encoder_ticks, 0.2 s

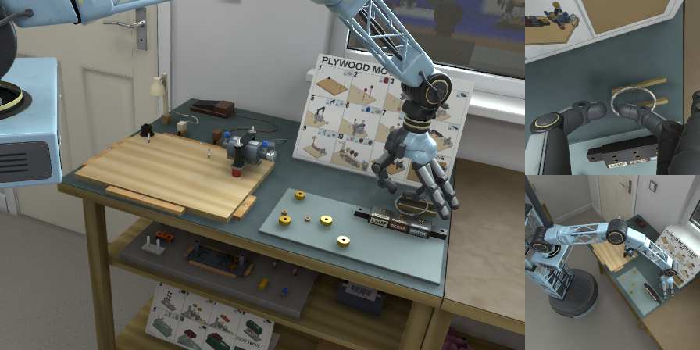R joints -11 71 -12 59 14 51 58, 925 88 18, 0 0 -100, 52 -86 0, 16, tips 0 -21 158, 30 125 157, 0 19 160, -30 125 157. Torso joints 600. Base. Camera 206 -774 615, 33 81 -48, 94 -33 8
1918,2860,1916,2716,2207,2627,2705,16,0,-21,158,30,125,157,0,19,160,-30,125,157,600,0,0,2048

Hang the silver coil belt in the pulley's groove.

1919,2871,1917,2711,2208,2621,2705,16,0,-21,158,30,124,157,0,19,160,-30,125,157,600,0,0,2048
